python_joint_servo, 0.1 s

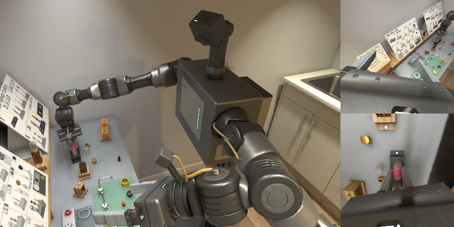R joints 67 24 -53 29 -84 -33 159, 634 -378 83, -1 -1 -100, 96 30 -1, 23. L joints 13 84 38 128 -68 15 -94, 453 410 558, 77 -49 -42, -63 -69 -36, 110. Torso joints 851. Base. Camera 464 736 978, -27 -79 -55, -95 30 3
right.servo_j([1.175, 0.424, -0.929, 0.511, -1.463, -0.579, 2.780])
right.gripper.move(0.023)
left.servo_j([0.231, 1.471, 0.655, 2.233, -1.182, 0.257, -1.639])
left.gripper.move(0.110)
torso.move(0.851)
base.move(0.000, 0.000, 0.000)

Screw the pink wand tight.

right.servo_j([1.166, 0.434, -0.922, 0.539, -1.465, -0.580, 2.793])
right.gripper.move(0.033)
left.servo_j([0.231, 1.471, 0.654, 2.232, -1.182, 0.257, -1.640])
